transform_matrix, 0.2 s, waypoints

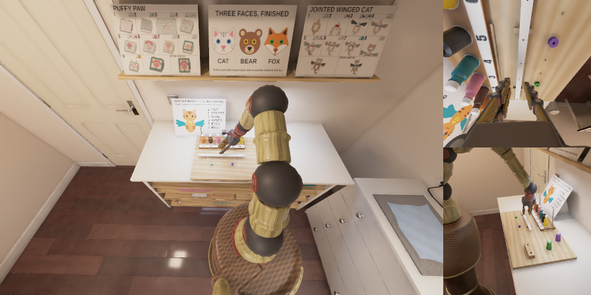R 580 -162 970, 25 43 -87, -90 44 -4, 32. Base. Camera 43 150 1812, 52 -30 -80, -50 -87 0
matrix: -0.364 -0.897 0.250 0.580 -0.789 0.439 0.430 -0.162 -0.496 -0.041 -0.867 0.970; gripper: 0.032
base: 0.000 0.000 0.000

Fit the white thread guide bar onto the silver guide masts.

matrix: -0.421 -0.867 0.265 0.572 -0.740 0.497 0.452 -0.165 -0.524 -0.006 -0.852 0.959
